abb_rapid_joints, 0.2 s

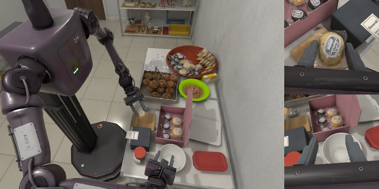R joints 50 50 -56 65 -66 35 -165, 558 -213 240, 12 85 -52, 99 -14 0, 50. L joints -9 47 -45 117 -7 -30 -148, 374 66 121, 52 -48 -70, -67 -74 1, 49. Torso joints 794. Base. Camera 539 -483 971, -17 62 -77, 97 23 -3
T_ROB_R: MoveAbsJ [50.0,49.9,-56.2,64.5,-65.9,35.0,-165.3], vmax, fine, tool0;
T_ROB_R: g_MoveTo 49.8;
T_ROB_L: MoveAbsJ [-9.2,47.0,-44.6,116.9,-7.3,-30.3,-148.2], vmax, fine, tool0;
T_ROB_L: g_MoveTo 49.0;
Set_torso [794.0];
Set_base [0.0,0.0,0.0];

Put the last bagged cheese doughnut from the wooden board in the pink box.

T_ROB_R: MoveAbsJ [50.0,50.0,-56.2,64.7,-65.9,35.0,-165.3], vmax, fine, tool0;
T_ROB_L: MoveAbsJ [-8.0,42.8,-43.5,114.7,-3.7,-34.8,-147.2], vmax, fine, tool0;
T_ROB_L: g_MoveTo 48.1;
Set_base [0.1,0.1,0.0];
